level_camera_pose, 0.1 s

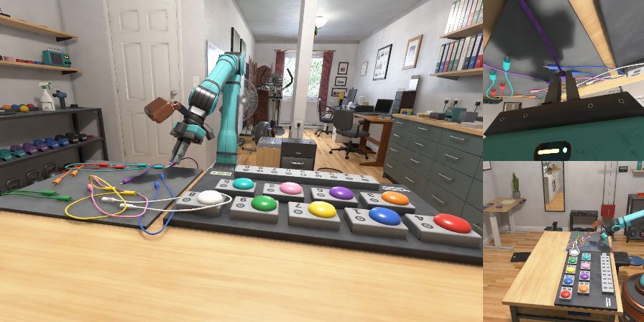R -205 220 715, -34 81 -47, 81 -1 -59, 10. Base. Camera 289, 1 29 96, 100 -3 0
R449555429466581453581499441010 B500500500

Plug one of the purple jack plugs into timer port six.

R464552429471593478558499419000
